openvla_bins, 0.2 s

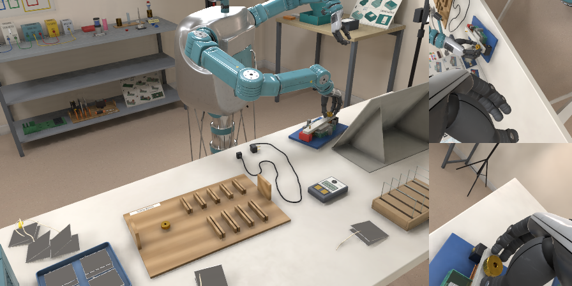R 482 -127 1591, 6 86 51, 82 -33 46, 34, tips 15 22 124, 24 71 125, 6 71 125. L 632 -491 1807, 72 63 30, 44 -74 51, 22, tips 15 -28 124, 24 -65 125, 7 -66 125. Base. Camera 785, -6 -86 -50

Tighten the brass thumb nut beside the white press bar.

128 128 128 128 128 128 64 128 132 128 128 124 128 128 124 128 128 128 128 128 128 128 58 128 128 128 128 128 128 128 128 128 128 128 128
